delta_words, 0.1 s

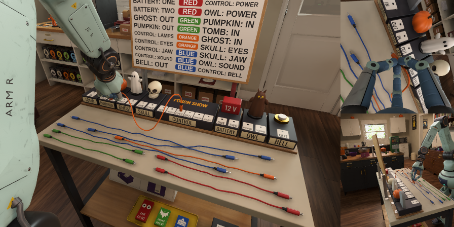R -222 369 668, -13 81 58, 93 -9 34, 2, tips 0 -8 145, 10 4 145, -8 4 145. Base. Camera 491, 0 56 83, 100 0 0

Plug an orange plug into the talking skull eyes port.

R right 23 up 2 near 11 tipaway 3 ccw 8 tipright 11 close 2t500501499i495499498m505498498 B500500500
